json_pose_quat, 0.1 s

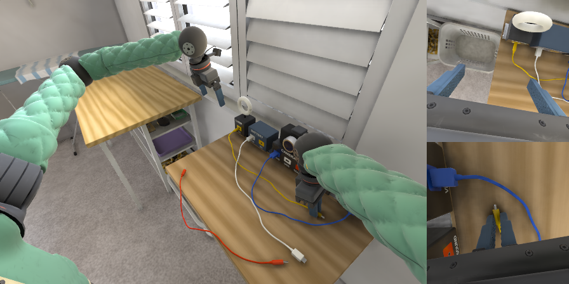R 773 101 15, 10 -19 -98, -89 -45 0, 9. L 627 545 202, 20 6 -98, 28 -96 0, 110. Camera 459 -151 575, 16 76 -64, 95 -30 -12
{"right": {"position": [0.773, 0.101, 0.015], "rotation": [0.057, 0.848, -0.519, 0.092], "gripper": 0.009}, "left": {"position": [0.627, 0.545, 0.202], "rotation": [0.016, -0.984, -0.141, -0.104], "gripper": 0.110}}

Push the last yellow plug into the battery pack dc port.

{"right": {"position": [0.773, 0.101, 0.019], "rotation": [0.055, 0.853, -0.512, 0.088], "gripper": 0.000}}
